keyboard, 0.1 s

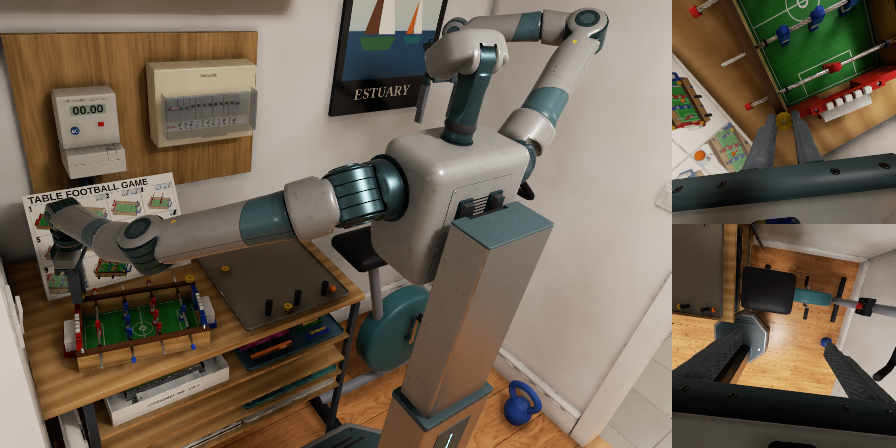R 386 527 1528, 0 100 0, 82 0 57, 128. L -565 983 1046, 0 100 0, 14 0 -99, 23. Base. Camera 1903, 7 53 84, 99 -14 0

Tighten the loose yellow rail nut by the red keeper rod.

L> e11 x23
